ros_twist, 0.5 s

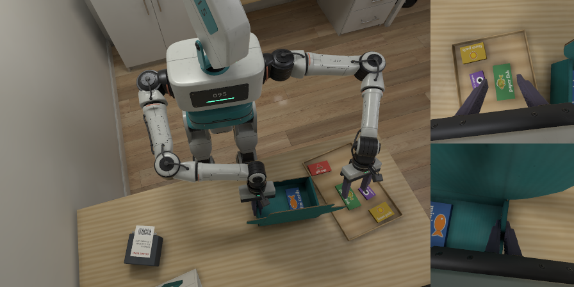R 496 83 36, 33 0 -94, 0 -100 0, 9. L 483 472 75, 34 7 -94, 21 -98 0, 73. Base. Camera 709 -34 1174, -43 -1 -90, 14 99 -7

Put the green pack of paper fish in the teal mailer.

right_twist: {linear: {x: 0.000, y: 0.000, z: 0.000}, angular: {x: 0.00, y: 0.00, z: 0.00}}
right_gripper: {position: 0.000}
left_twist: {linear: {x: -0.002, y: -0.001, z: -0.077}, angular: {x: 0.00, y: 0.00, z: 0.00}}
left_gripper: {position: 0.073}
cmd_vel: {linear: {x: 0.000, y: 0.000}, angular: {z: 0.000}}
